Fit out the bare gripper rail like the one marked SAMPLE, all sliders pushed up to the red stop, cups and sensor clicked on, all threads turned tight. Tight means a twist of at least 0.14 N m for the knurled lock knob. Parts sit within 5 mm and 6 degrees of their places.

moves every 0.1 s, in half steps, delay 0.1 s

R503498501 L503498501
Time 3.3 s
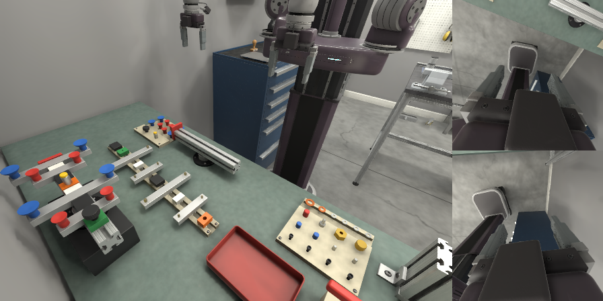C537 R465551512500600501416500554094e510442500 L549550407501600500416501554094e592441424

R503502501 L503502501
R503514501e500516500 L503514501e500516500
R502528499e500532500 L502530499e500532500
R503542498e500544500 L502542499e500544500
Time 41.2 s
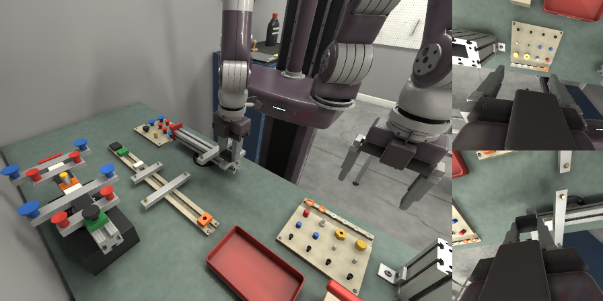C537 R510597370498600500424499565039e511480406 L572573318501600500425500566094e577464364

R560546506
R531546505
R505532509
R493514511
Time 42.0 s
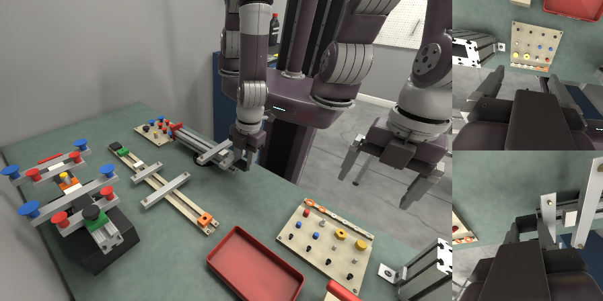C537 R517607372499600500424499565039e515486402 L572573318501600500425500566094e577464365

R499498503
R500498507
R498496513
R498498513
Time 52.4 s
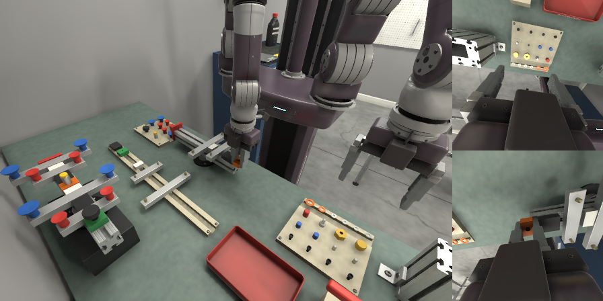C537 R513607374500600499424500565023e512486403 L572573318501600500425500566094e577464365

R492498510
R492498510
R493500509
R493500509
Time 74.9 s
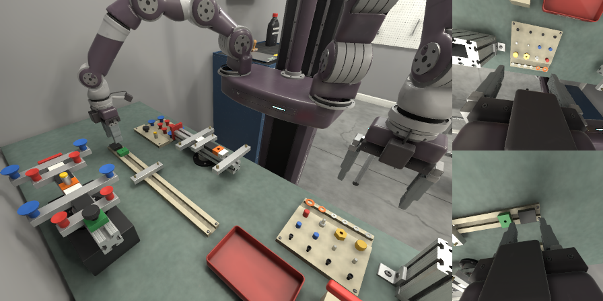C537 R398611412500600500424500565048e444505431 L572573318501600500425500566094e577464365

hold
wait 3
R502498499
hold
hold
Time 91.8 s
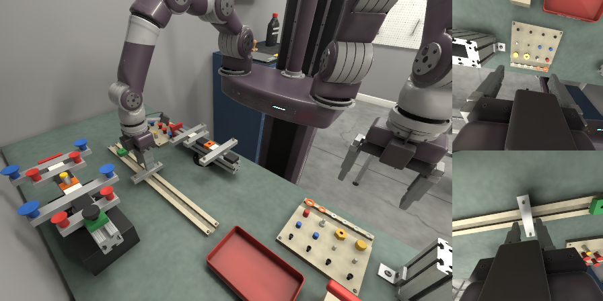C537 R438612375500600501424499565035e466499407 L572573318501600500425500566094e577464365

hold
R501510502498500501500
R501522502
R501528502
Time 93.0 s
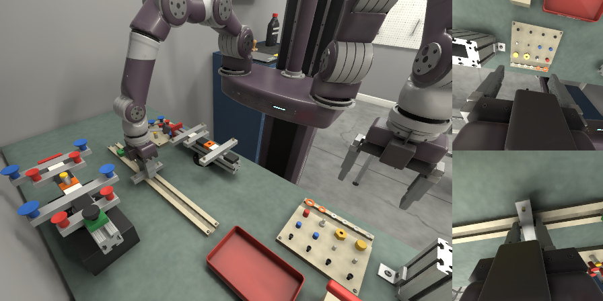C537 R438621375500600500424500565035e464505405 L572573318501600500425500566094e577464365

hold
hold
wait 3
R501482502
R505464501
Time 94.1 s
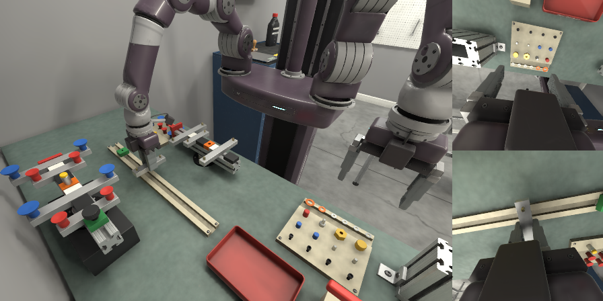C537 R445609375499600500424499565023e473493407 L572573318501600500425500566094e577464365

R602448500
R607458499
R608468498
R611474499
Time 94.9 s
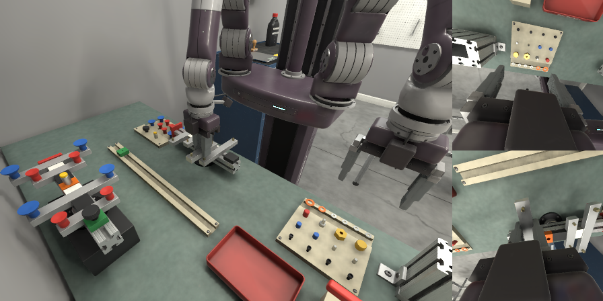C537 R491596373499600500424499565023e501479408 L572573318501600500425500566094e577464365

R609518500
R602528500
R577538501
R548542502
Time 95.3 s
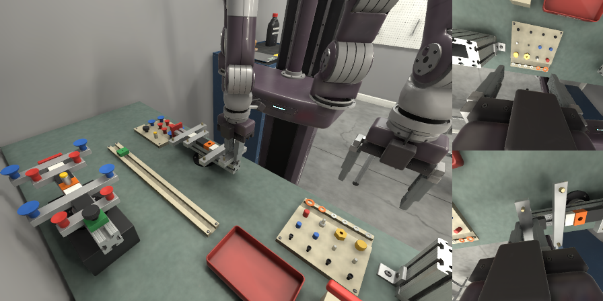C537 R513600372499600500424499565023e513483404 L572573318501600500425500566094e577464365

R517532509
R496516512
R492504510
R496500505
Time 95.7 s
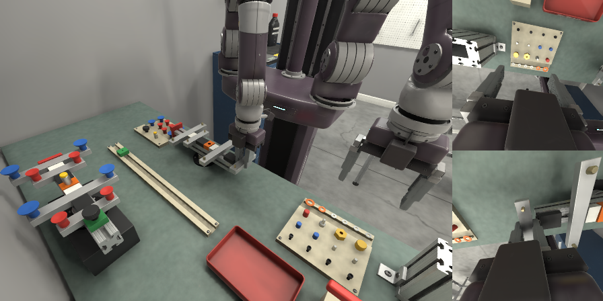C537 R516606373500600500424500565023e514485402 L572573318501600500425500566094e577464365

hold
hold
R498498504
R492498507
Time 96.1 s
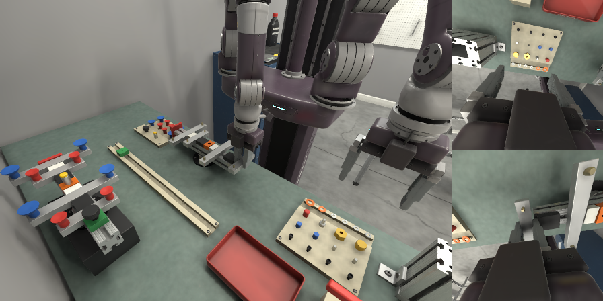C537 R515607373500600500424500565023e514486402 L572573318501600500425500566094e577464365

R491498508
R495502508
R496504505
R496504505
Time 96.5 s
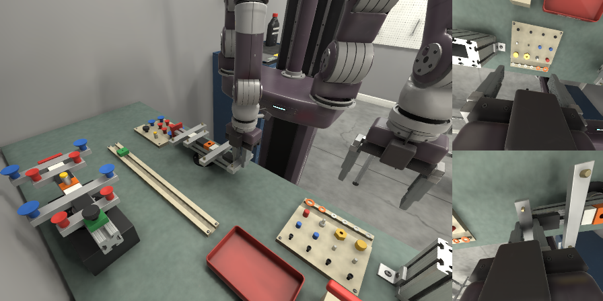C537 R514607374500600500424500565023e513486402 L572573318501600500425500566094e577464365

R497502502
hold
R496502500
hold
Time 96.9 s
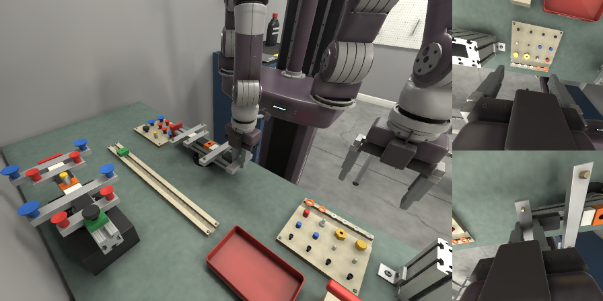C537 R514607374500600500424500565023e513486402 L572573318501600500425500566094e577464365

R497500502
R496500505
R493500509
R493500511
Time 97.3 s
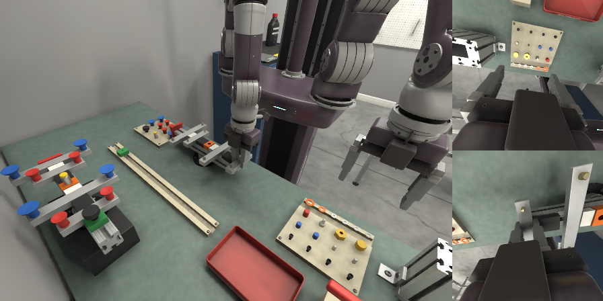C537 R513607374500600500424500565023e513486402 L572573318501600500425500566094e577464365

R492500510
R492500510
R492500510
R492500510
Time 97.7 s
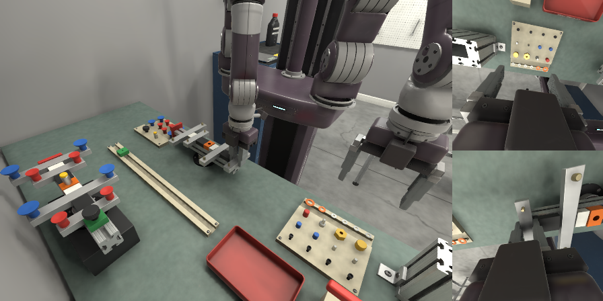C537 R511607376500600500424500565023e511485403 L572573318501600500425500566094e577464365

R492500510
R492500510
R492500510
R492500510
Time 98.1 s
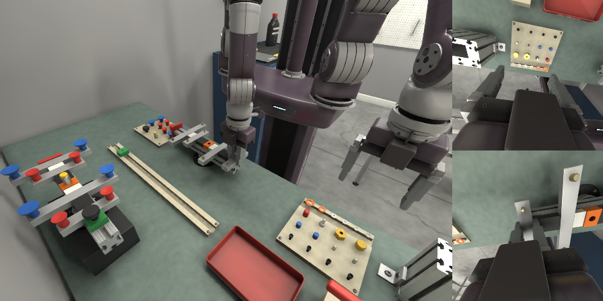C537 R510607377500600500424500565023e510485404 L572573318501600500425500566094e577464365

R492500510
R490500511
R492500510500500500510
R495500508500500500509
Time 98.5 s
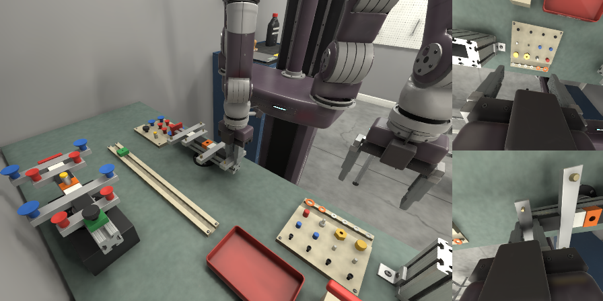C537 R508607378500600500424500565023e509484404 L572573318501600500425500566094e577464365

hold
hold
hold
hold
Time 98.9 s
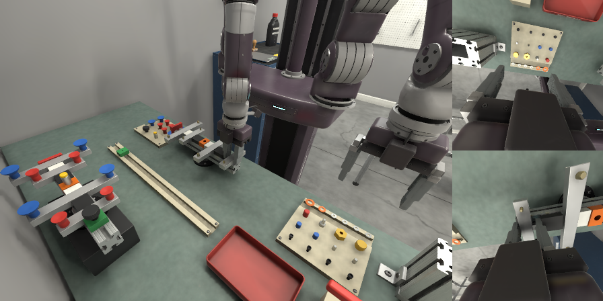C537 R508607379500600500424500565033e509484404 L572573318501600500425500566094e577464365

hold
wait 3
R499482503
R493466504
R468458510
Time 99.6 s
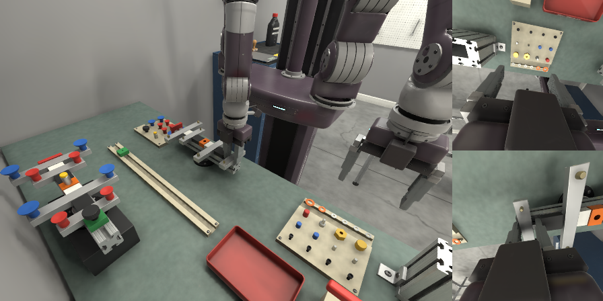C537 R508605379500600500424500565032e509482406 L572573318501600500425500566094e577464365

R440460517500500500507
R415474521
R398488524
R389500524
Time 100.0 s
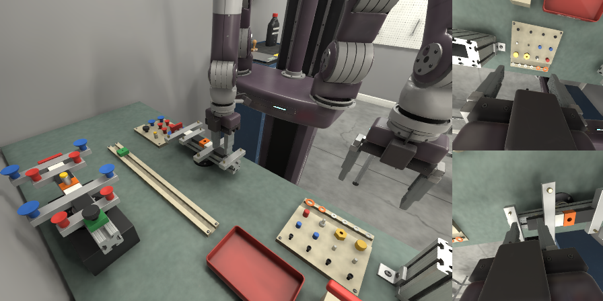C537 R494598382500600500424500565039e498478412 L572573318501600500425500566094e577464365

R387504525
R388508527
R388512527
R388514527
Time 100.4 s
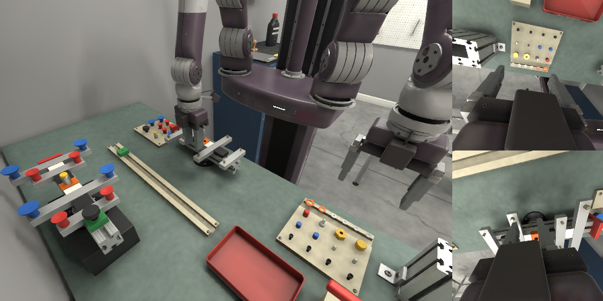C537 R470599387501600500424501565039e484480415 L572573318501600500425500566094e577464365

R390516526
R389518524
R390518526
R390520526
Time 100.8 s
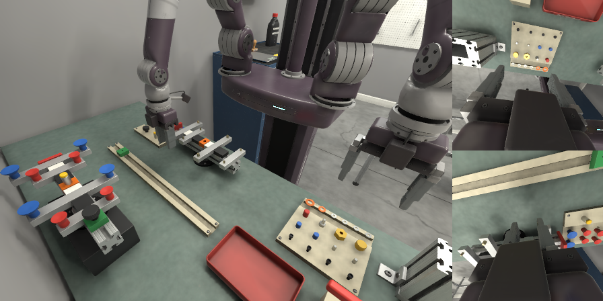C537 R447603393501600500424501565039e469486418 L572573318501600500425500566094e577464365

R390520526
R392522525
R393522524
R401520522
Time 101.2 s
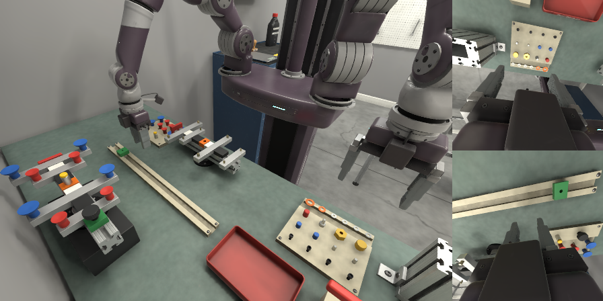C537 R424608398501600500424501565039e456495422 L572573318501600500425500566094e577464365

R416518520
R442512516
R464508510
R484502505
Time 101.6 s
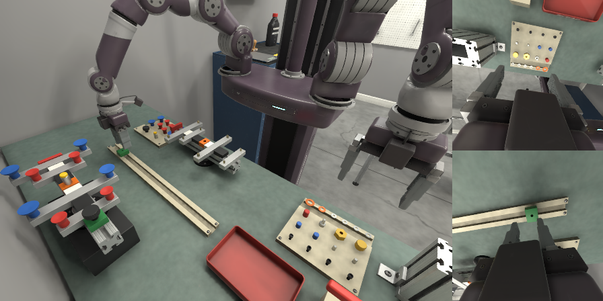C537 R409611402501600500424500565039e449502424 L572573318501600500425500566094e577464365

R496500500499502503500
hold
hold
R501510502
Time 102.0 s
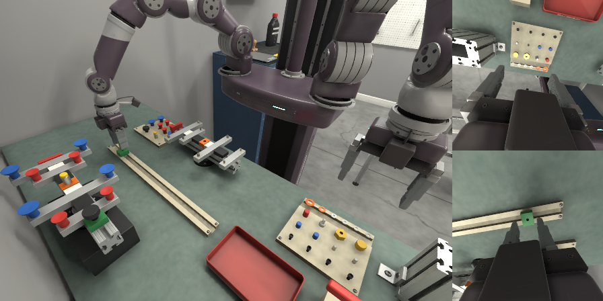C537 R408612402499600500424499566039e449503424 L572573318501600500425500566094e577464365

R499522503
R498530501
R500528500
R503524501
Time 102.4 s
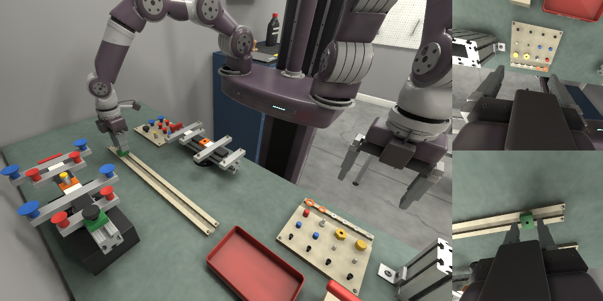C537 R407617402500600500424500566039e448507424 L572573318501600500425500566094e577464365

R501516502
R501510502
R501504502
hold
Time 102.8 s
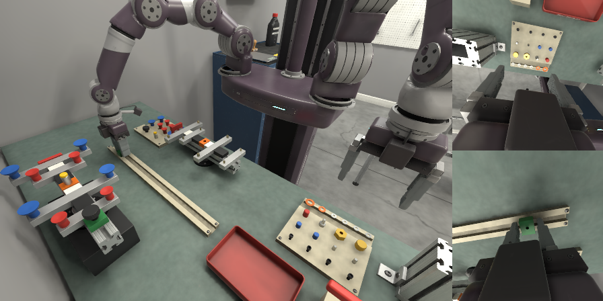C537 R407620402500600500424500565039e447509423 L572573318501600500425500566094e577464365

R501500502500500500461
hold
hold
hold
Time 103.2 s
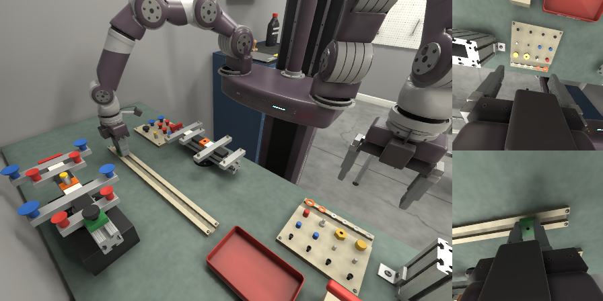C537 R407620402500600500424500565027e447509423 L572573318501600500425500566094e577464365

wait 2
R503482501
R504468500
R523464496
R548468490
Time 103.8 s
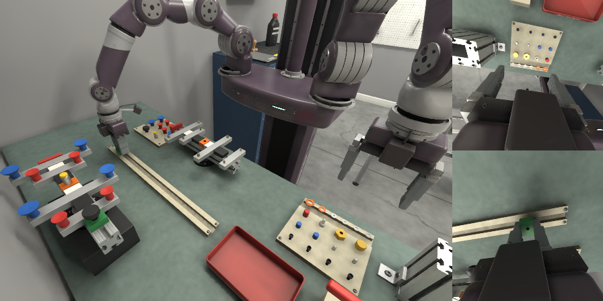C537 R408616402499600500424499566027e449505423 L572573318501600500425500566094e577464365

R576466483
R595464476
R605464472
R609466472
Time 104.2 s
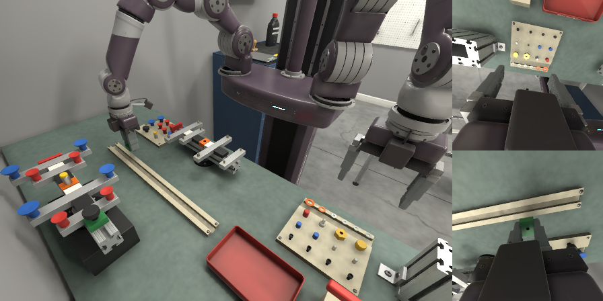C537 R424610397499600500424499566027e460494420 L572573318501600500425500566094e577464365

R610468474
R608468475
R608470475
R609472472
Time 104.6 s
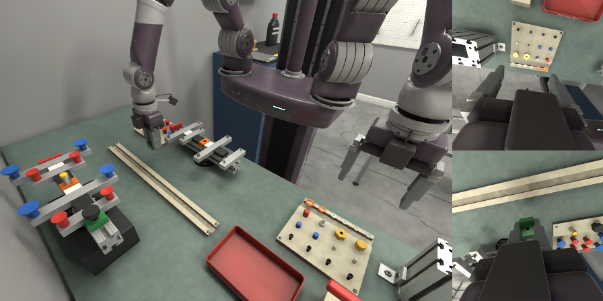C537 R447603391498600500424499566027e474484417 L572573318501600500425500566094e577464365

R609476472
R609478472
R609478472
R609480472
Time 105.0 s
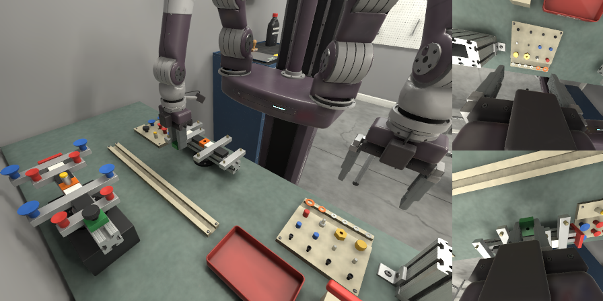C537 R470598384498600500424499565027e489479414 L572573318501600500425500566094e577464365

R610486474
R612490473
R611494471
R611502471
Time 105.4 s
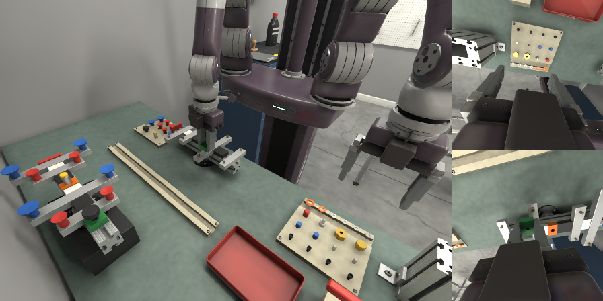C537 R493595378498600500424499565027e503477411 L572573318501600500425500566094e577464365

R606516474
R596530478
R569542482
R539546491499498498500
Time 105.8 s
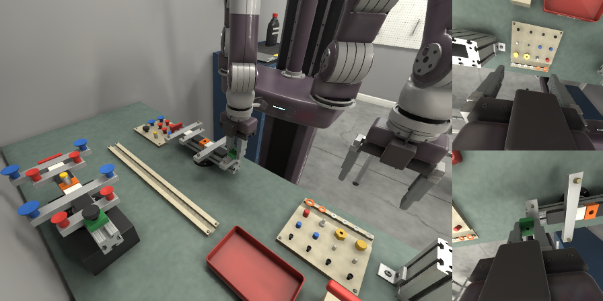C537 R514600372499600500424499565027e514482405 L572573318501600500425500566094e577464365

R511534503
R494518510
R492506510
hold
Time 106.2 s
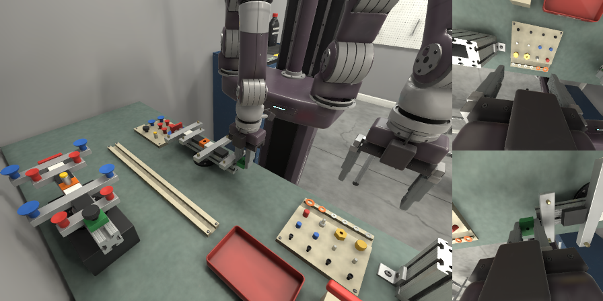C537 R516606373499600500424500565027e514486403 L572573318501600500425500566094e577464365

R499498503
hold
hold
R496498505
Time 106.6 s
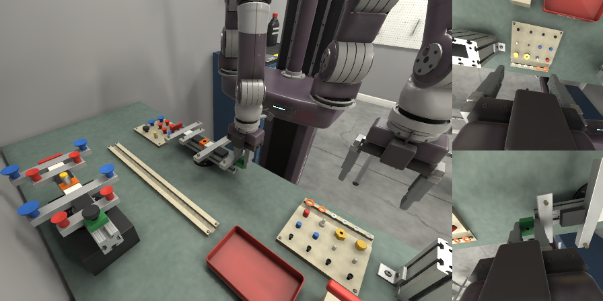C537 R516606373499600500424499565027e514486403 L572573318501600500425500566094e577464365

R491498508
R492502507500502500500
R496506505
R496504505
